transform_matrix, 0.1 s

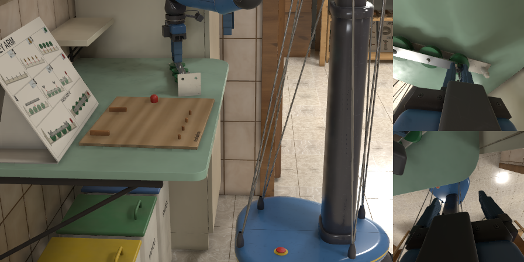R 271 -177 130, 0 0 -100, -4 -100 0, 94. L 446 -88 48, 0 0 -100, 34 -94 0, 17. Base. Camera 176 1997 597, 9 -93 -36, -100 -9 -2
right matrix: 0.999 -0.039 -0.003 0.271 -0.039 -0.999 0.001 -0.177 -0.003 -0.001 -1.000 0.130; gripper: 0.094
left matrix: 0.940 0.342 0.001 0.446 0.342 -0.940 -0.002 -0.088 0.001 0.002 -1.000 0.048; gripper: 0.017
base: 0.000 0.000 0.000

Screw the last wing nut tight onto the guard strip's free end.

right matrix: 0.999 -0.039 -0.003 0.272 -0.039 -0.999 0.001 -0.177 -0.003 -0.001 -1.000 0.130
left matrix: 1.000 0.000 0.001 0.446 0.000 -1.000 -0.002 -0.088 0.001 0.002 -1.000 0.048; gripper: 0.010
